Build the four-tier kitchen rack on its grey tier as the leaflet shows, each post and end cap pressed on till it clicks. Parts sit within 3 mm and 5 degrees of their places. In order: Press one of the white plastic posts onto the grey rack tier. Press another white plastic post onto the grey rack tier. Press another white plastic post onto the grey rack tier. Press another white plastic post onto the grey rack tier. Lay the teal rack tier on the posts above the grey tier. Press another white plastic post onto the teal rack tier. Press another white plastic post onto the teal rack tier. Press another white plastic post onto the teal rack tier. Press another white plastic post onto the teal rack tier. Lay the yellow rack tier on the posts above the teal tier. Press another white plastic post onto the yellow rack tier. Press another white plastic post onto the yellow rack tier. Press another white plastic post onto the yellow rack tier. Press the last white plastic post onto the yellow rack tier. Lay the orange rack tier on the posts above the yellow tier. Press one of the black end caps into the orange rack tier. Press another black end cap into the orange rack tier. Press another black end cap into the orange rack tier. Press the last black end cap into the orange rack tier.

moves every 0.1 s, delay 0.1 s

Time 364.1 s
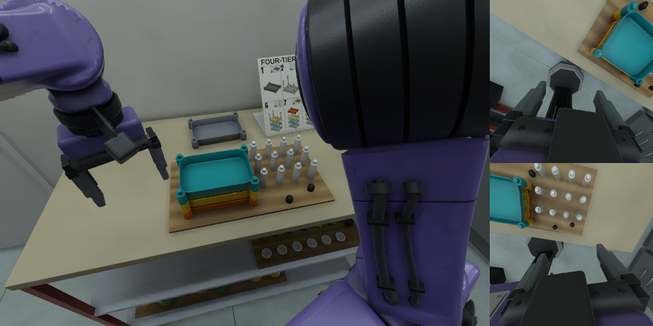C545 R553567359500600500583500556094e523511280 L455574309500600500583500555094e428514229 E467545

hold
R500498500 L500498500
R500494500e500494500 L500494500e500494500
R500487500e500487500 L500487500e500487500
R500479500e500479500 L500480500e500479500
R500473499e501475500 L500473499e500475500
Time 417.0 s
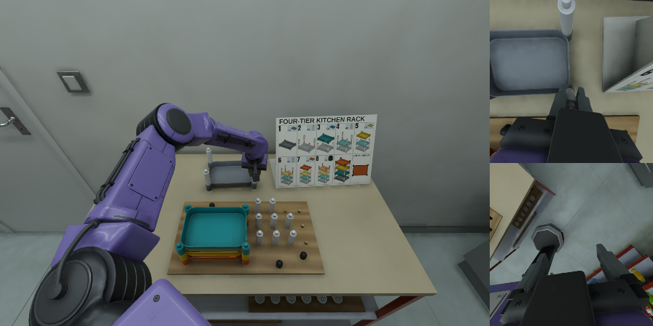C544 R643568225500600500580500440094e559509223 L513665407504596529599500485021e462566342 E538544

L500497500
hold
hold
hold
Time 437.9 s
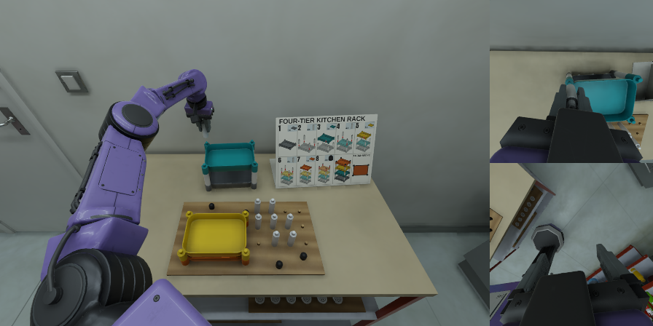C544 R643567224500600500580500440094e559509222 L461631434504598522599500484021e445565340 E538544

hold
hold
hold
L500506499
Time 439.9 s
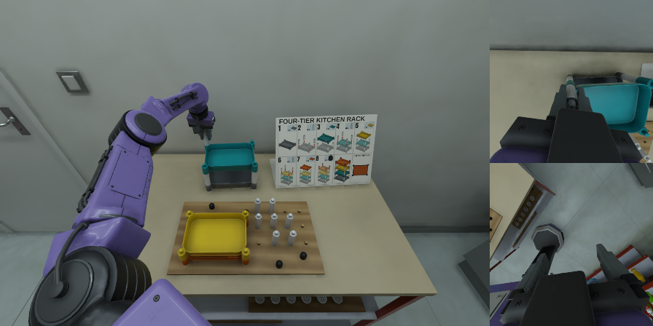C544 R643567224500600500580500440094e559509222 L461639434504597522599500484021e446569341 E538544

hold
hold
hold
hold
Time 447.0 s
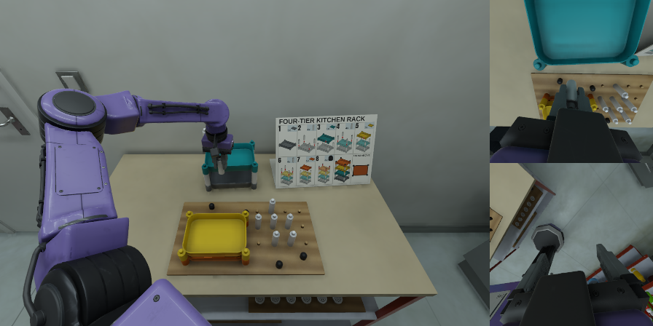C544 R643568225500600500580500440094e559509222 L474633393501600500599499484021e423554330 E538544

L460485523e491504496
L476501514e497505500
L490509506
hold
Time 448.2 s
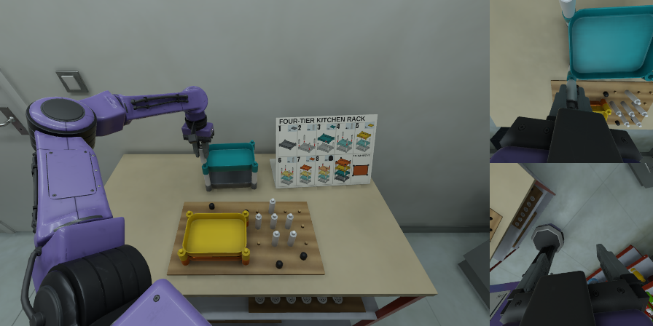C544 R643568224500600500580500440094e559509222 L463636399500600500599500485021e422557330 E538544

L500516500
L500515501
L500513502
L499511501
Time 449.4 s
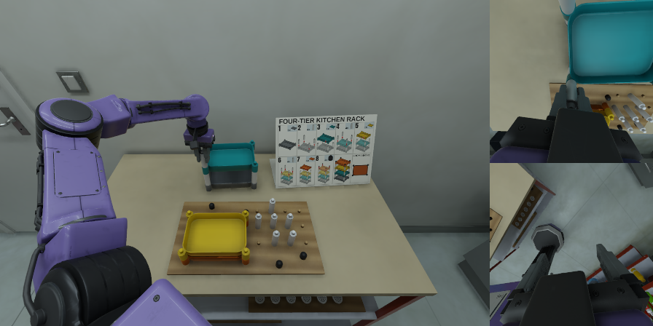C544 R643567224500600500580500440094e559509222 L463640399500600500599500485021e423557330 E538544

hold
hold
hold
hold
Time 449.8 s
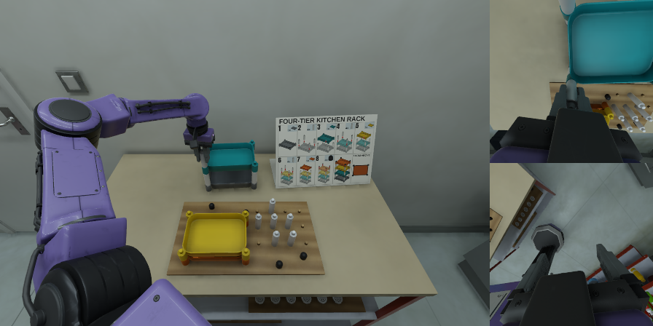C544 R643567225500600500580500440094e559509222 L463639399500600500599500485021e423557331 E538544

hold
L500501500
L500502500
hold
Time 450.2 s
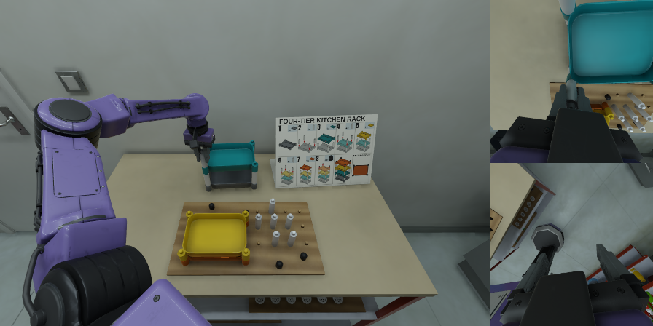C544 R643567224500600500580500440094e559509222 L463640399500600500599500485021e423557330 E538544

L500501499500500500517
hold
L500500500
hold
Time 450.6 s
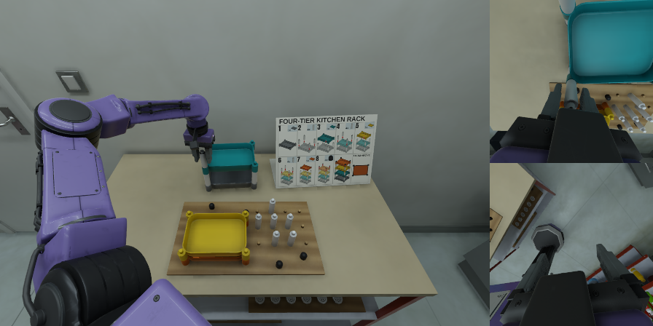C544 R643568224500600500580500440094e559509222 L463640399500600500599500485038e423557331 E538544

L500498500
L500491500e496501498
L500480500
L500462499
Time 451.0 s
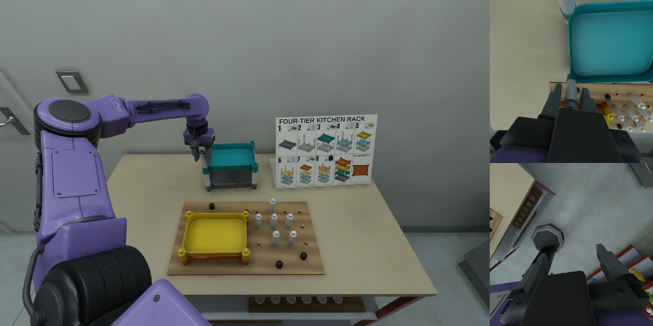C544 R643568224500600500580500440094e559509222 L463637399500600500599500485038e422558330 E538544

L503447497501501500500
L513444488503501499500
L525451476505502499500e487486486
L537474464506503499500e485494487
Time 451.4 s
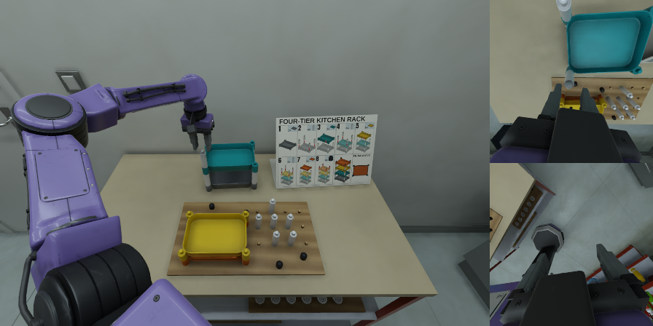C544 R643568225500600500580500440094e559509222 L467620396501600503599499483038e419553326 E538544

L545496457507503498500e488500491
L549516455508504498500e493502496
L549527455508504497500e498501499
L548531456509504497500e504497502
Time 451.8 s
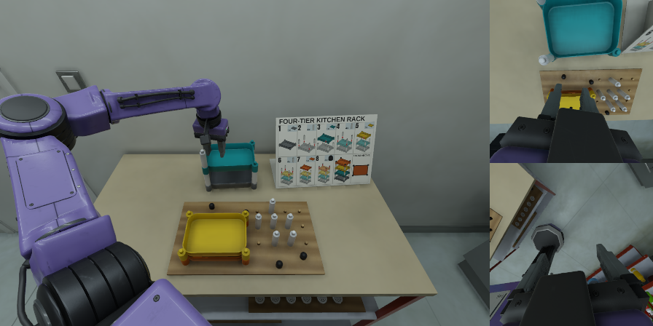C544 R643568225500600500580500440094e559509222 L484623380503599514598500479038e416552324 E538544

L548533455509504497500e511495506
L548533455510504497500e520491509
L548534456510504497500e528486512
L547534457510504497500e539485515
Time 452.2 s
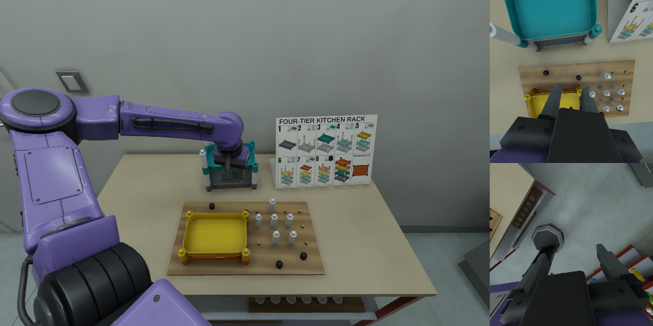C544 R643568225500600500580500440094e559509222 L500634366506597525597500475038e422549327 E538544

L547534457510504497500e548486517
L548534456509505496500
L548534455508505496500
L547534455507504497500
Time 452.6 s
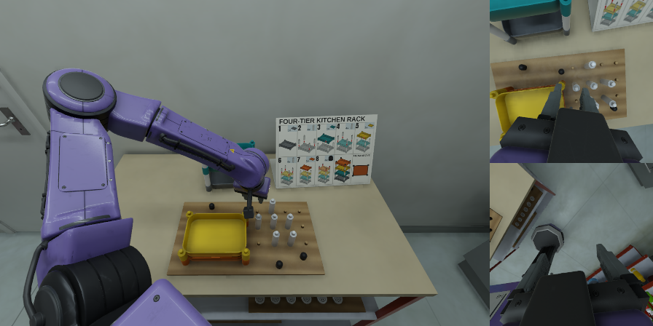C544 R643568225500600500580500440094e559509222 L514644353510593534596501471038e440544332 E538544

L545532457507504497500e571505511
L537527464
L528520473503502498500
L515511485
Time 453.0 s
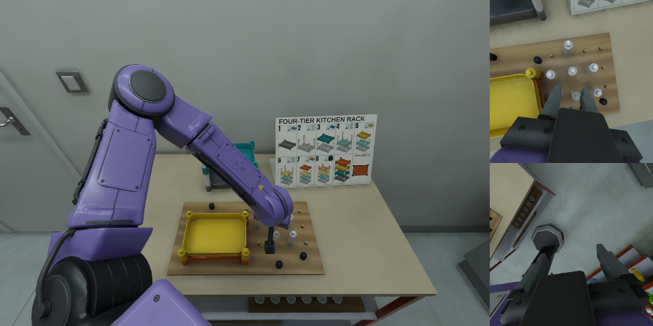C544 R643568225500600500580500440094e558509222 L527654341513591540595501468038e461546336 E538544

hold
L501501498
hold
hold
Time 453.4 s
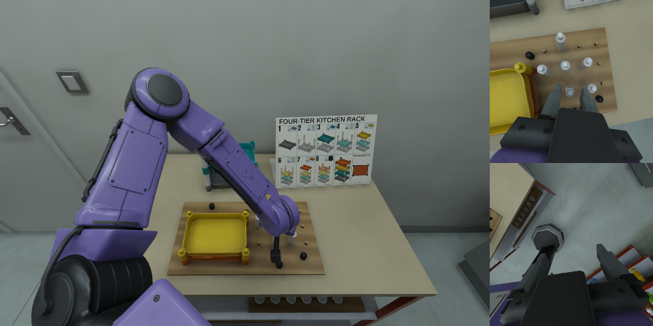C544 R643568225500600500580500440094e559509222 L529655339514591540595500468038e465547336 E538544

L501506500
L501513500
L501524500
L501532500
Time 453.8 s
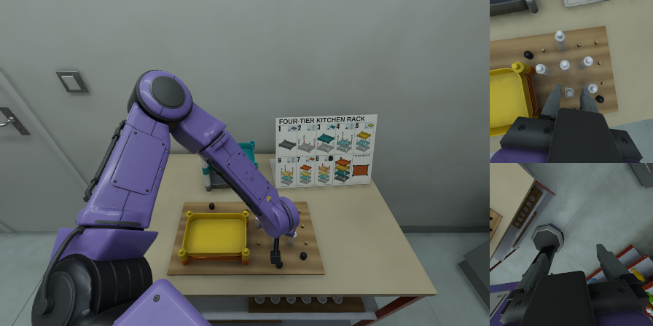C544 R643568225500600500580500440094e559509222 L529658340514591540595500468038e466549336 E538544

L500536500
L500534500e511526507
L500527499
L500520499
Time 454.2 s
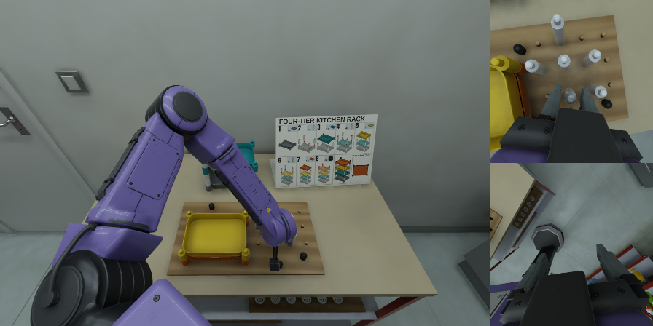C544 R643568225500600500580500440094e559509222 L529670339513591540595501468038e471557338 E538544

L500511500
hold
hold
L500500500500500500462
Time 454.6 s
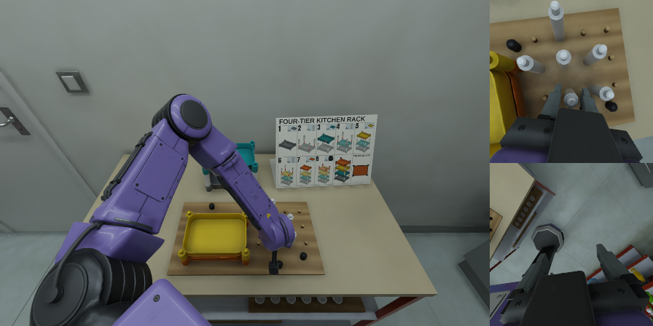C544 R643568225500600500580500440094e559509222 L530673339514591540595500468038e472559339 E538544

hold
hold
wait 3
L500493500
L500483500
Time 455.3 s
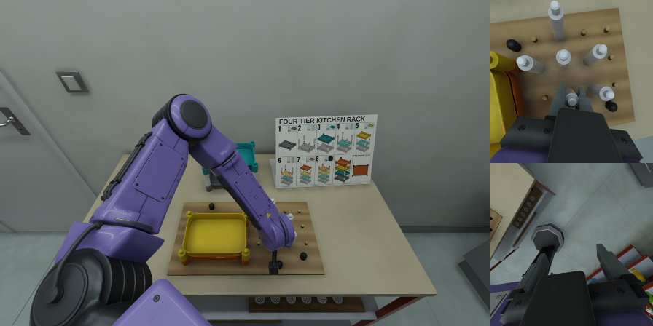C544 R643568225500600500580500440094e559509222 L530673339514591540595500468024e472559339 E538544

L499466502
L499451506
L497441514e466462490
L495438524500500500500e458465489
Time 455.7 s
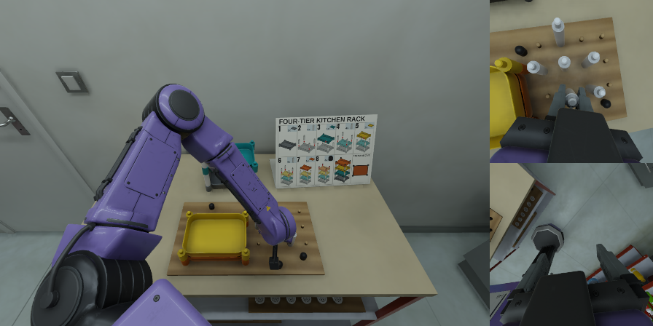C544 R643568225500600500580500440094e559509222 L529659341514590540595500467024e465549336 E538544

L493442536e454474490
L491449547e456483491
L490459557e461494494
L489468564
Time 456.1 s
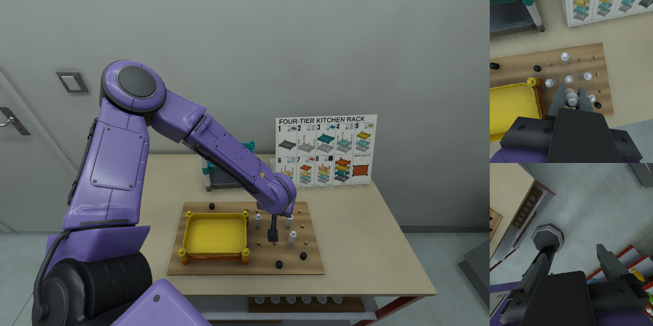C544 R643568225500600500580500440094e559509222 L527642353514591540594500467024e450542333 E538544

L488477567
L487482569
L487486570e488514505
L487488571e493516506
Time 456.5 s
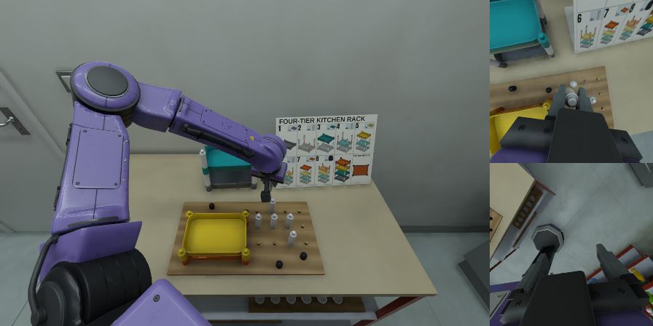C544 R643568225500600500580500440094e559509222 L522633378514591540595500467024e443545334 E538544

L487489571e499518508
L487489571
L487488570
L487489570
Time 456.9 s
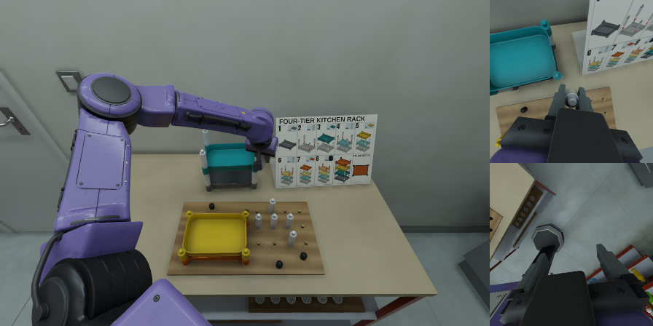C544 R643568224500600500580500440094e559509222 L518630399513591539595500467024e445551336 E538544

L488489570
L488491570
L489494567
L490497562
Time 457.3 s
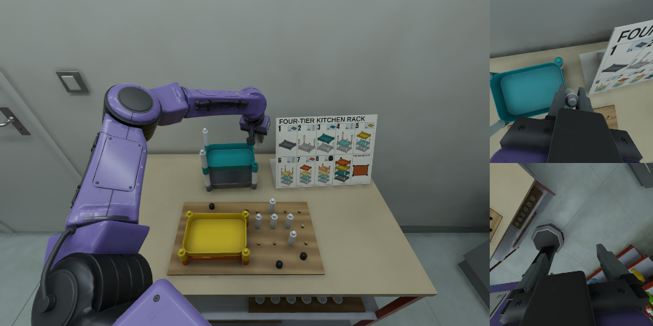C544 R643568225500600500580500440094e559509222 L512627425513591539595500468024e454558340 E538544

L493504547
L496513529
L498516513
L500511504
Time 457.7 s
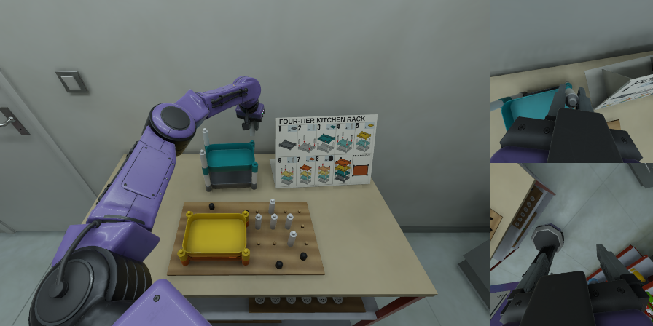C544 R643568224500600500580500440094e559509222 L510630438514591540595500467024e466568341 E538544

hold
hold
hold
hold
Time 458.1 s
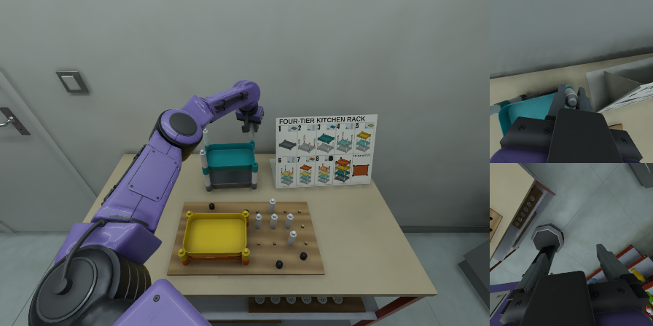C544 R643568225500600500580500440094e559509222 L510631438514591540595500468024e466569341 E538544

hold
L501506500
L501512500500500499500
L501517500
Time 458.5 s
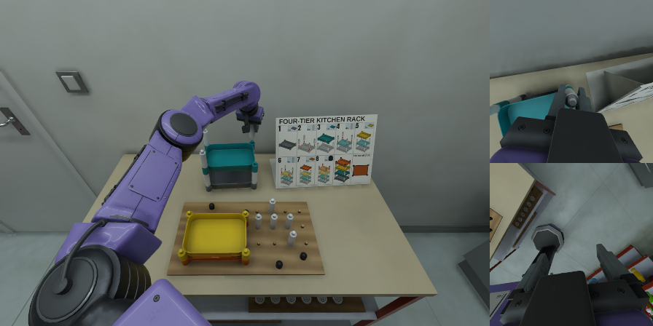C544 R643568225500600500580500440094e559509222 L510632438514591540595500467024e467570342 E538544

L500518500
L500517500
L500516500
L501513502
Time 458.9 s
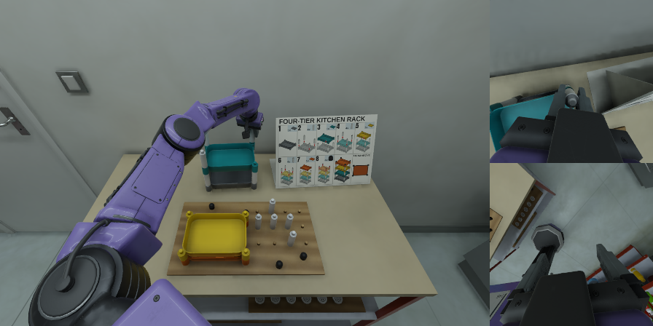C544 R643568224500600500580500440094e559509222 L510638438514590540595499468024e467573341 E538544

L500512502
L500510502
hold
hold
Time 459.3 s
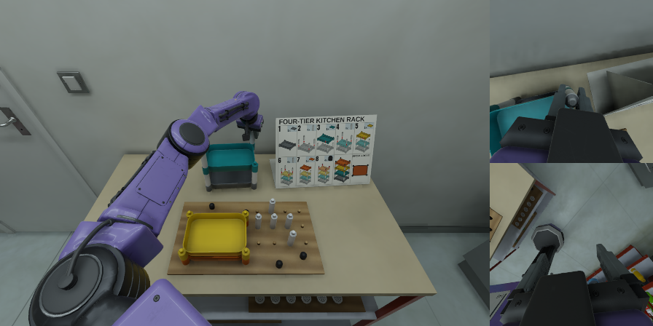C544 R643568225500600500580500440094e559509223 L511639440515590541595499468023e469576343 E538544

hold
L500503500
L499497498
L499496498
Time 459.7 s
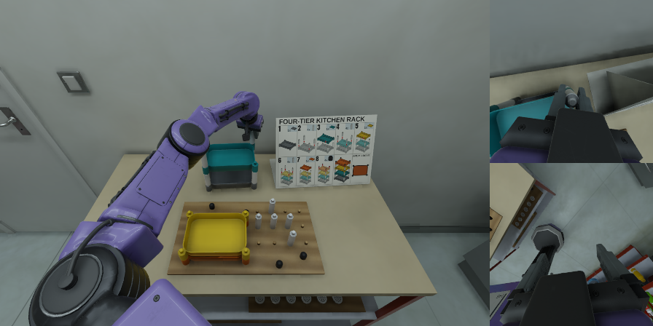C544 R643568225500600500580500440094e559509222 L511639439514590541595499468023e468574342 E538544

hold
L500496498
L500497498
hold
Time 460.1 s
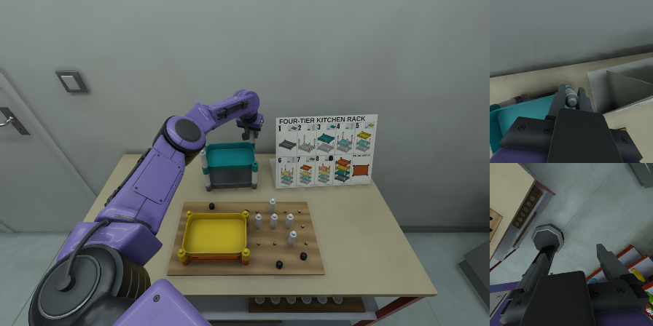C544 R643568225500600500580500440094e559509222 L510638438514590540595499468023e467573342 E538544

hold
hold
L500502500
L500503499
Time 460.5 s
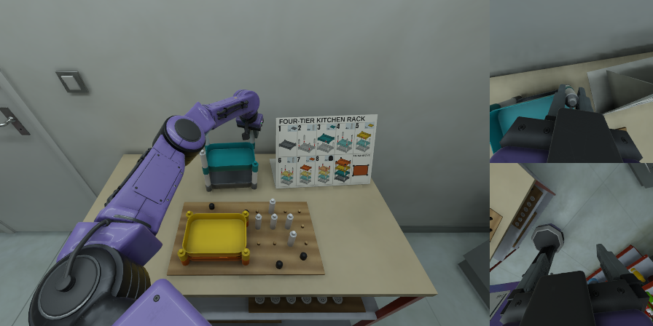C544 R643568224500600500580500440094e559509222 L510639438514590540595499468024e467573341 E538544

L500502499
L500501500500500500514
L500500500
hold
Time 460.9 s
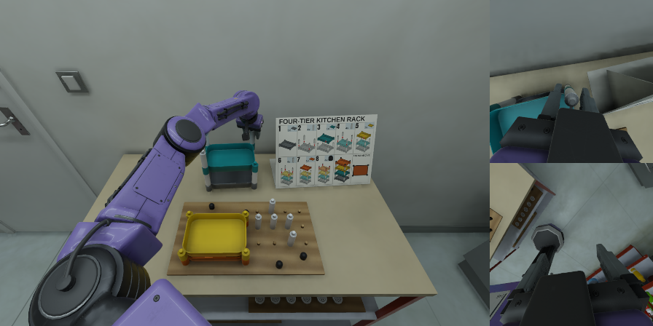C544 R643568224500600500580500440094e559509222 L510639438514591540595499467038e468573341 E538544

hold
L500498500
L500491500
L500480500
L500462498e490482500
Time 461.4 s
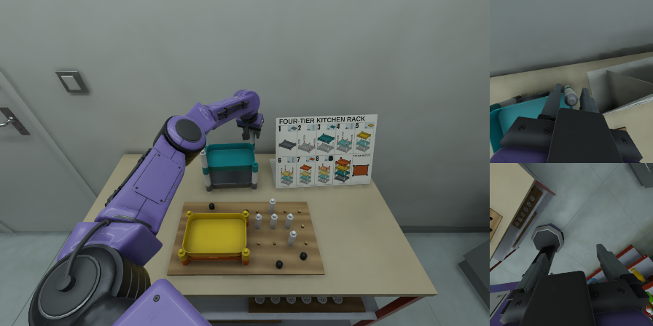C544 R643568224500600500580500440094e559509222 L510637438514591540595500468038e467572341 E538544

L500450494499501500500
L501457475498504502500
L501476454496508504500
L503499436494512505500
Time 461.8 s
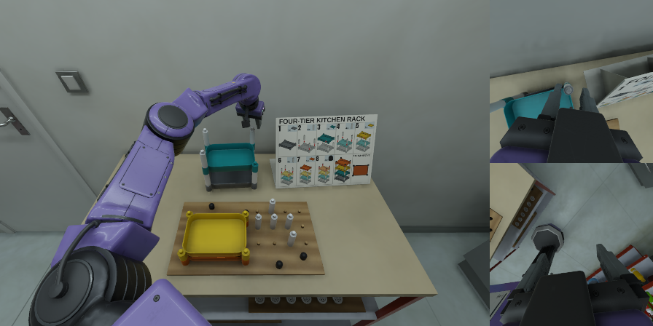C544 R643568224500600500580500440094e559509222 L511623432514591538593501464038e458561341 E538544

L503513429492515506500e456481493
L503523428491517507500
L503527428490518508500
L503529429490519508500
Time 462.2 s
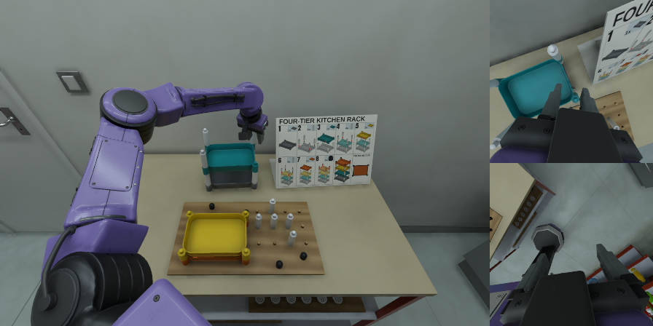C544 R643568225500600500580500440094e559509222 L512628409513595528585504447038e445556338 E538544

L503528428489519508500
L502529429489519508500e488502498
L502529429489518508500e492503499
L501530430490518508500e496504500
